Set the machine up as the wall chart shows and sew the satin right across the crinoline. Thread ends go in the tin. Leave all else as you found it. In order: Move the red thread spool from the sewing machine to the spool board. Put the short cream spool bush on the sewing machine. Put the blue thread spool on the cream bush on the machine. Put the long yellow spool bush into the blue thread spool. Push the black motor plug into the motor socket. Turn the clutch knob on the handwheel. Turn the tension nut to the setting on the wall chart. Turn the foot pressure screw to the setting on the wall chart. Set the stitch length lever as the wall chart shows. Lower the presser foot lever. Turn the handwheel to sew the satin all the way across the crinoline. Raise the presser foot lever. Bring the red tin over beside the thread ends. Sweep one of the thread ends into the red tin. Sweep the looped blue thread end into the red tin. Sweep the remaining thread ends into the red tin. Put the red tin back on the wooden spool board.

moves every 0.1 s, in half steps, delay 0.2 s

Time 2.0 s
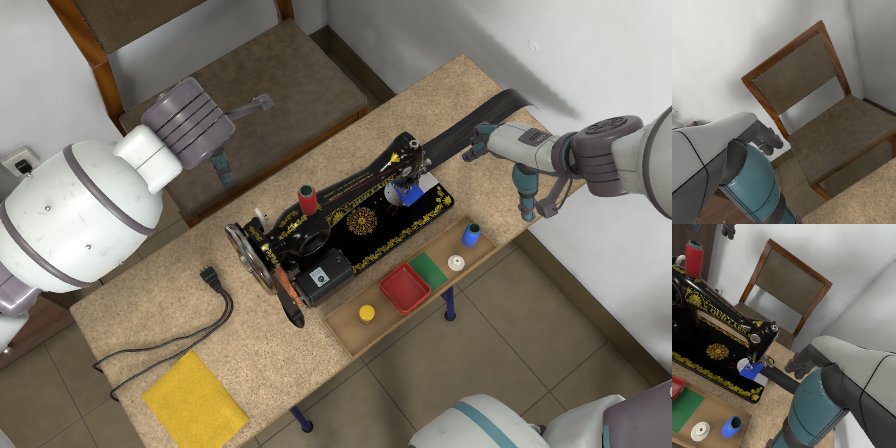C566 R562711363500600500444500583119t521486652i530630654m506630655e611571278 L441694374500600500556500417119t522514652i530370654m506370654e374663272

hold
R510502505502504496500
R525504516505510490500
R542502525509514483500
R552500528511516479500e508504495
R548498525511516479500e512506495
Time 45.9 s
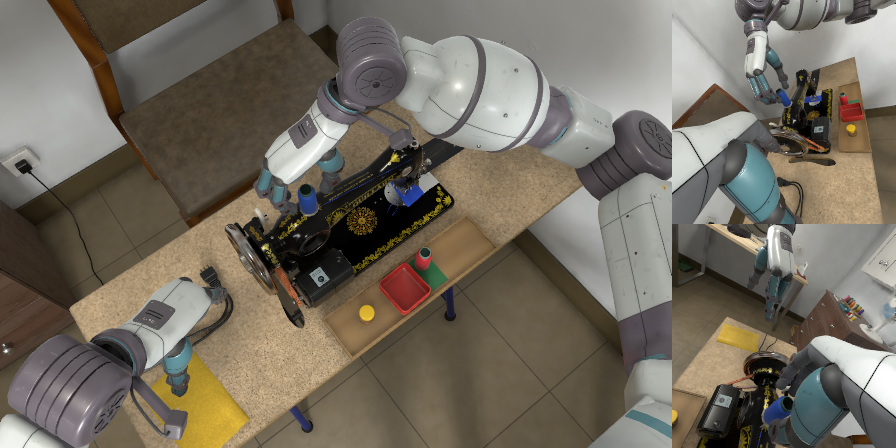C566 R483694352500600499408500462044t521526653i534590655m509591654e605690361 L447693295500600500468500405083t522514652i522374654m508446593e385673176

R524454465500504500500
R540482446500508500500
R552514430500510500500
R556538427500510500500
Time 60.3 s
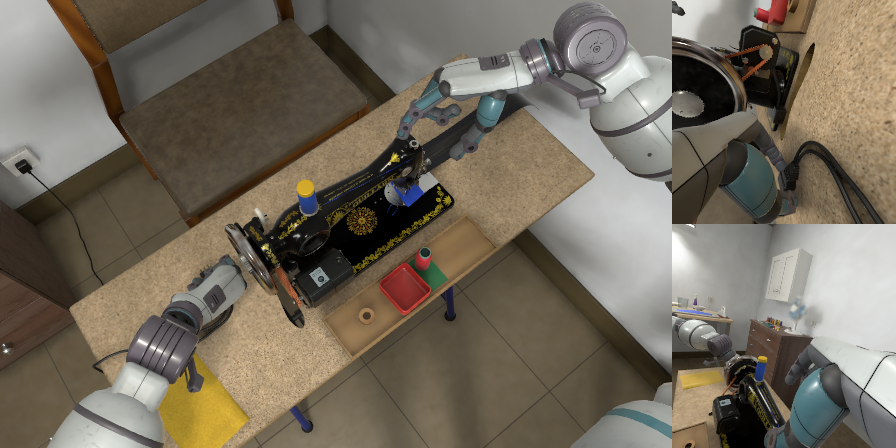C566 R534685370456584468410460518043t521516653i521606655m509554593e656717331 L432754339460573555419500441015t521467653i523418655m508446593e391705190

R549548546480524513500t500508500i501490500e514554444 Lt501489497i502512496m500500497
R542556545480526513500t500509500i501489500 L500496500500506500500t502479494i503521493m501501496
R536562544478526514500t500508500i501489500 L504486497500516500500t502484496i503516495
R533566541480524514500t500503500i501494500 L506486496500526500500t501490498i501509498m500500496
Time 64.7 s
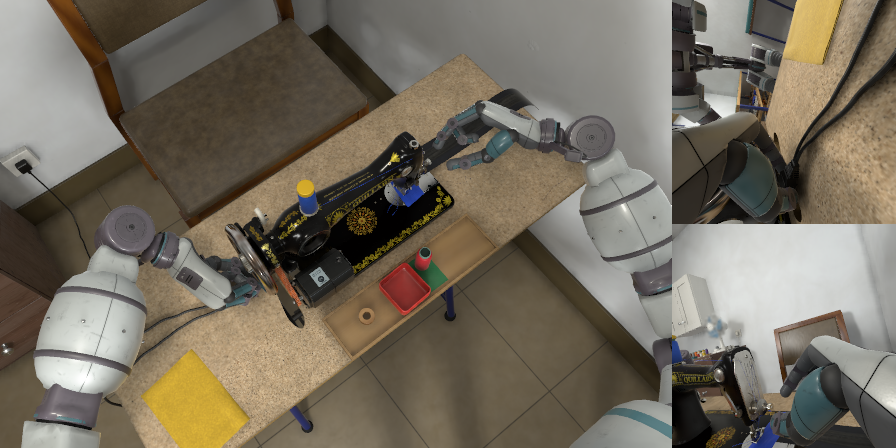C566 R547733394420552471446457573013t521535653i523581655m509555593e651757295 L451754338555573540441500581012t523465653i523420655m509444578e401703231

L511502505
L510500507
L510500507
L512500508t500489497i502512496
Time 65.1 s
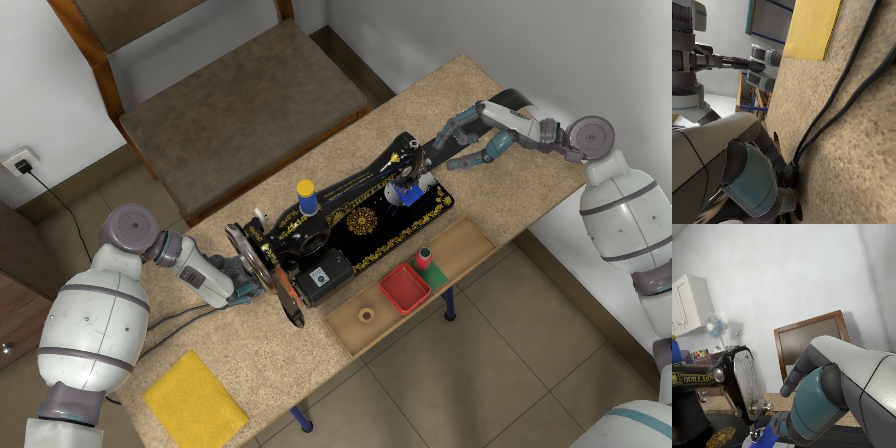C566 R547733394420552471446457573013t521535653i523581655m509555593e651757295 L452754339555573540441500581012t522465653i523421655m509444578e402704232

L514500512t500486496i502515495
L518500513t500484496i503517495
R502502501 L522502515t499482495i503519494
L522502518t499480494i503522493
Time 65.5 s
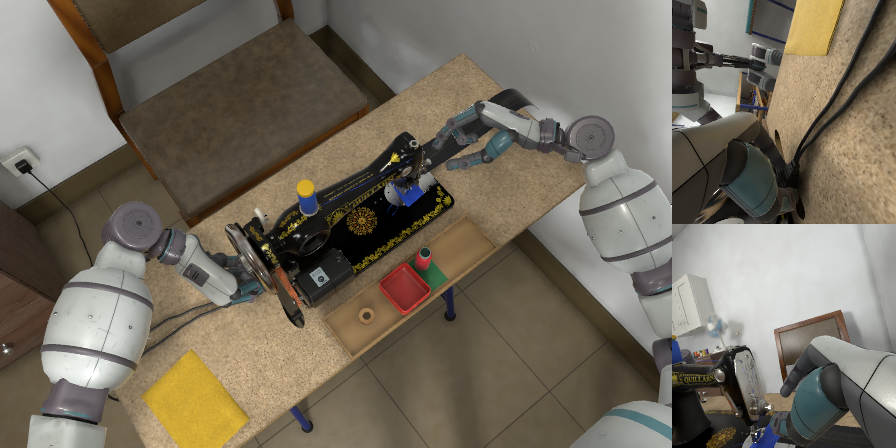C566 R546733393420552471446457573013t521535653i523581655m509555593e651757295 L453754340555574540441500581011t523464653i523421654m509444579e403704233

Lt500477493i503524492
hold
L508502506e501496503
L502502501e498496499
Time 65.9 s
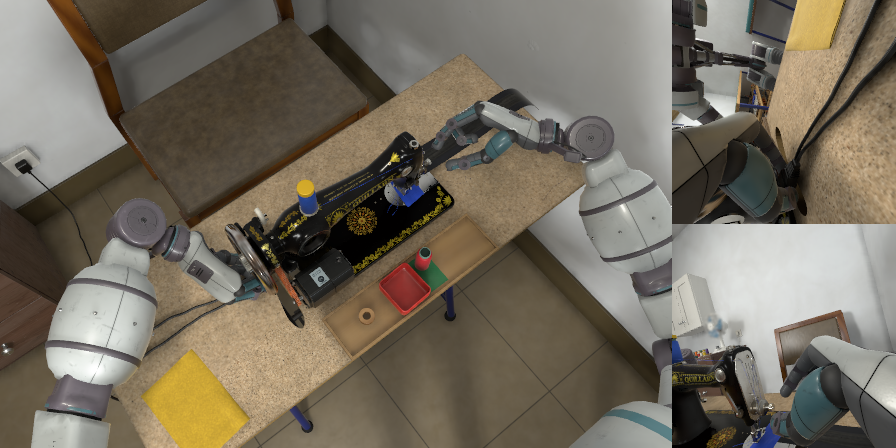C566 R546733393420552471446457573013t521535653i523581655m509555593e651757295 L455754341555574540441500581011t524464652i524421654m509444579e403704234

L498500499e497498496
L496500498
L496500498
L497500496
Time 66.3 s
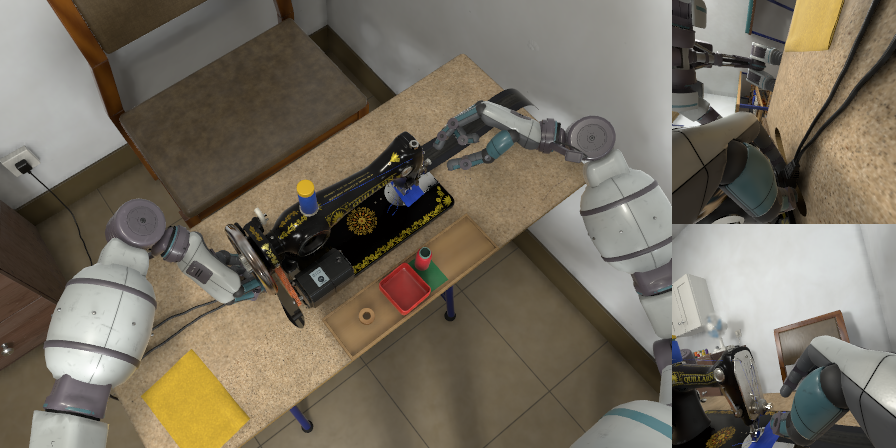C566 R547733394420552471446457573013t521535653i523581655m509555593e651757295 L455754340555574540442500581011t523464653i523421654m509444579e403703234

Lt501483495i503518494
L496500498t502482495i503519494
Lt502479494i503521493
Lt503477493i504524492
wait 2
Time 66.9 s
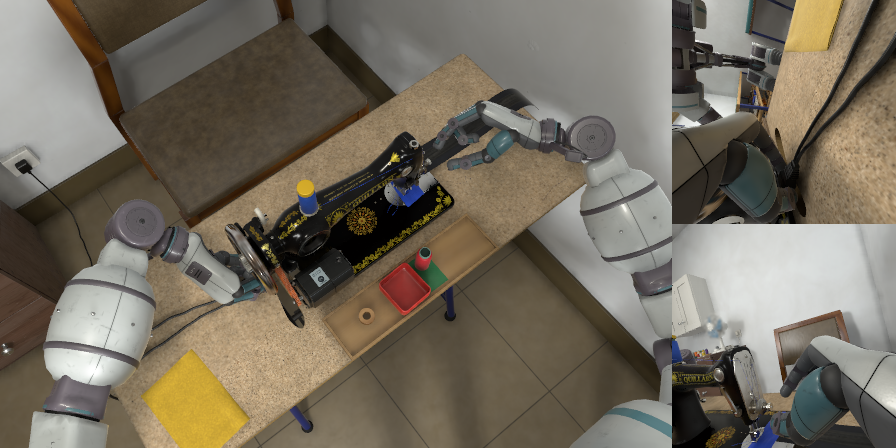C566 R547733394420552471446457573013t521535653i523581655m509555593e651757295 L454754340555573540442500581011t522464653i523421655m509444579e403704233

Lt501488497i502512497
Lt499500500i500500499
Lt500501500i500499500
hold
Lt501500500i500499500
Lt501501500
Lt501502500i500499500
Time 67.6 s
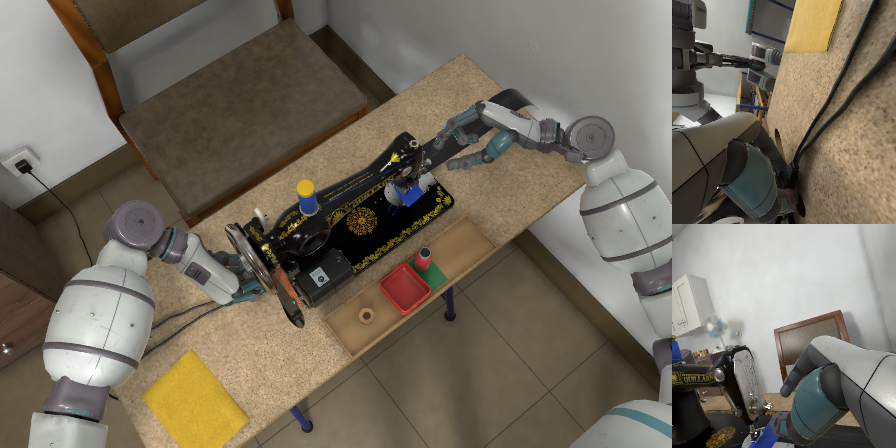C566 R547733394420552471446457573013t521535653i523581655m509555593e651757295 L454754340555573540441500581014t521466653i523419655m509444579e403704233

hold
L494492495t500501500
L484480488i500499500m500501503
L474466481m500501507
L469454473499500497500i500499500m500500507
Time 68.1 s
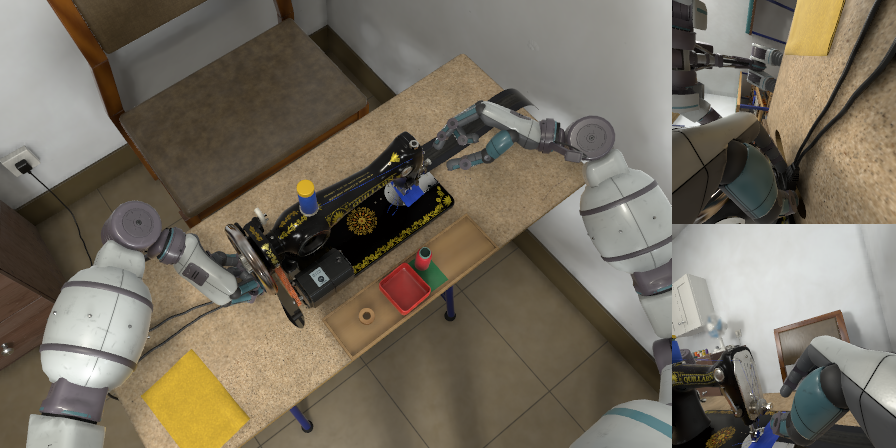C566 R547733394420552471446457573013t521535653i523581655m509555593e651757295 L453753339555573540441500581016t522468653i523418655m509444579e402703232

L463446466497500492500t499500500m500500508e478476467
L459440457496500489500m500500503e476476462
L461432456495498487500m500500503e479480461
L473430460495498484500i500499500m500500503e483484467
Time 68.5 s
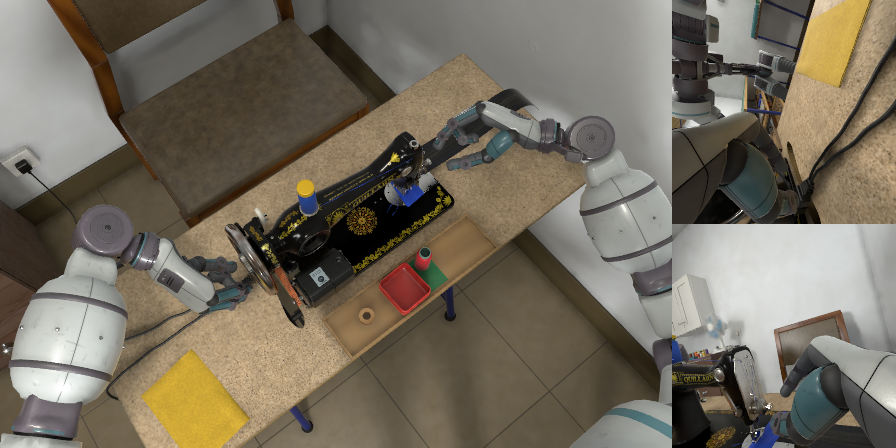C566 R547733394420552471446457573013t521535653i523581655m509555593e651757295 L445742333557572539441503581017t522468653i523416655m509445588e398699227

L494434475495500484500e491488482
L519442494495500484500m500500503e497492501
L530452508495500487500m500500502
L527468509497500492500
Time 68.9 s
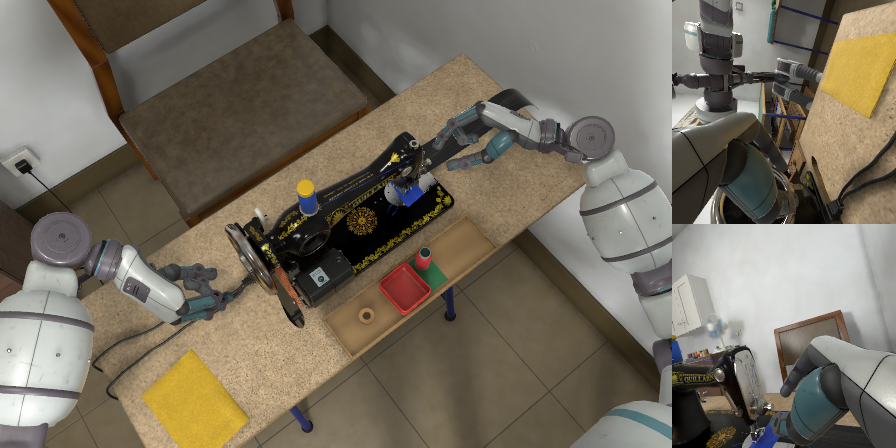C566 R547733393420552471446457573013t521535653i523581655m509555593e651757295 L442727325564567538441512580017t521468653i523415655m509446591e394696219

L519478507498500495500
L510488503
L504496502
hold
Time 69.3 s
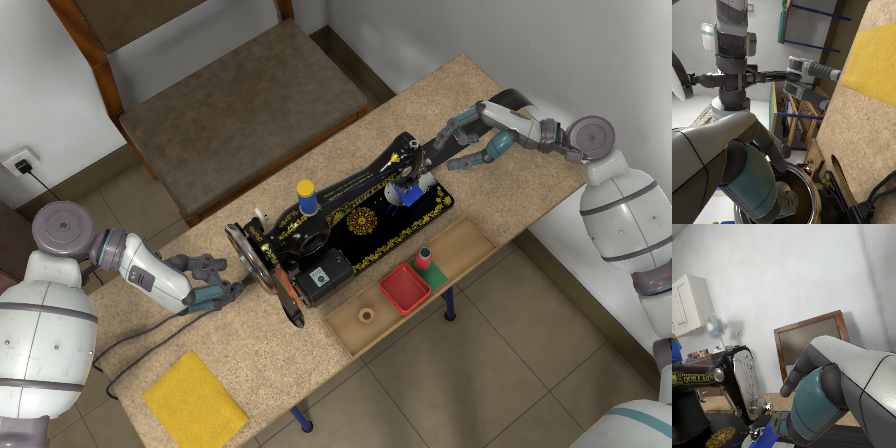C566 R547733394420552471446457573013t521535653i523581655m509555593e651757295 L447720327568564536441517579017t521468653i523415655m509446592e395695221

L500500500
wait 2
L506500505t500497500i500504500
L513500511t500494500i500505500
L516500512t500496500i500505500
